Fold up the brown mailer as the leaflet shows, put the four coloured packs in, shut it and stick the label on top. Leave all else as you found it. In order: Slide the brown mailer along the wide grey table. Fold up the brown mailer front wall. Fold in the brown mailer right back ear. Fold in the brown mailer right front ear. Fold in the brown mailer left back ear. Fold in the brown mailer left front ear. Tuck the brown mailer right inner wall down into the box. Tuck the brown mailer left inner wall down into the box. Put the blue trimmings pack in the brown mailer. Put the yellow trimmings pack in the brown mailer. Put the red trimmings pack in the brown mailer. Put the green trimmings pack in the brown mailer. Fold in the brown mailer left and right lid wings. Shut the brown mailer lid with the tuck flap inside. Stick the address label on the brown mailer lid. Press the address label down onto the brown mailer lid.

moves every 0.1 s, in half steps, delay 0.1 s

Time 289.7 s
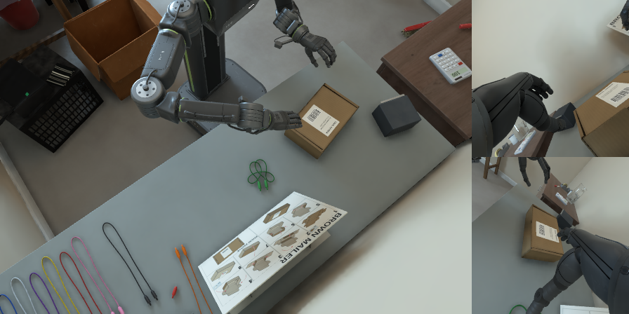C571 R537749365505600502594494534081t512469589i518610590m503610591r489611587l474605570e443713372 L581749425552567447454574548052t512493604i518429606m503429605r489428602l477426592e562788514

hold
hold
hold
hold
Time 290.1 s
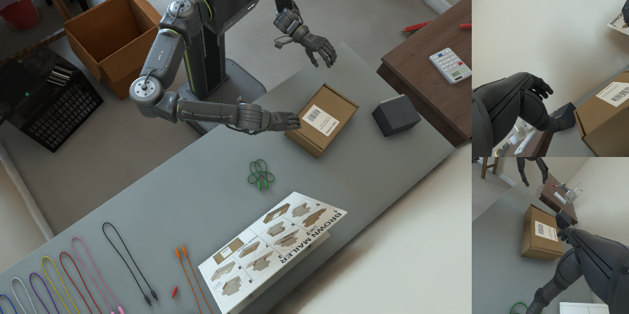C571 R537748364505600502594494533081t512469589i518610590m503610591r489611587l474605570e442713372 L582749425552567447453574548052t512493604i518429606m503429605r489428602l477426592e562788514

hold
hold
hold
hold
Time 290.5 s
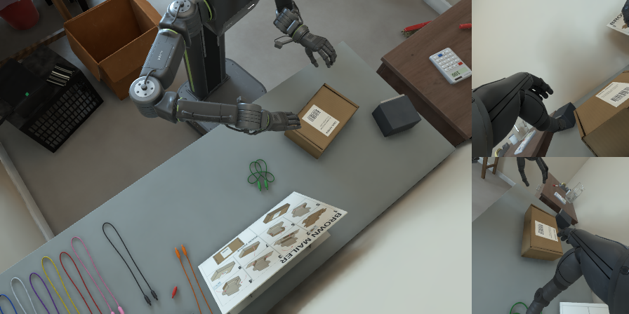C571 R537748364505600502594494533081t512469589i518610590m503610591r489611587l474605570e442713372 L582749425552567447454574548052t512493604i518429606m503429605r489428602l477426592e562788514

hold
hold
hold
hold
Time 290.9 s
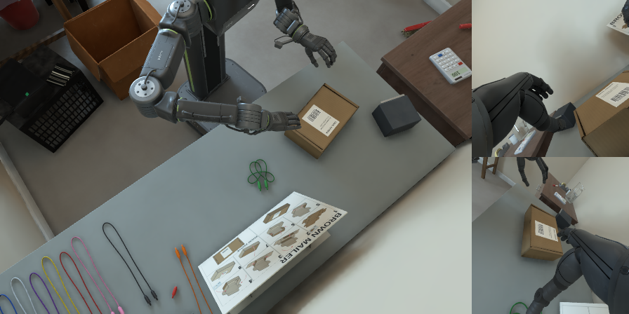C571 R537748364505600502594494533081t512469589i518610590m503610591r489611587l474605570e442713372 L582749425552567447454574548052t512493604i518429606m503429605r489428602l477426592e562788514

done
